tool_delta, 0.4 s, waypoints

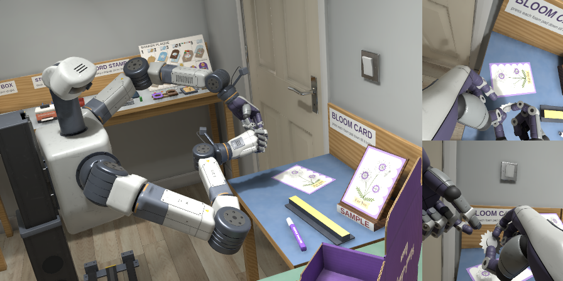R 93 621 1424, 64 50 58, 72 -66 -22, 7, tips 18 31 106, 18 63 108, 6 43 68, -10 41 61, -22 40 55. L 81 587 1462, 18 64 -75, -64 -50 -58, 6, tips 15 -31 124, 16 -62 125, 6 -43 74, -10 -40 66, -21 -39 60. Base. Camera 757, -5 38 92, 99 13 0

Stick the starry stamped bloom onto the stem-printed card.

R501500500500500500498t500501499i500497499m500500500r500500500l500500500 L499500525500500500499t500500500i499500500m500500499r500500500l501500500 B500500500
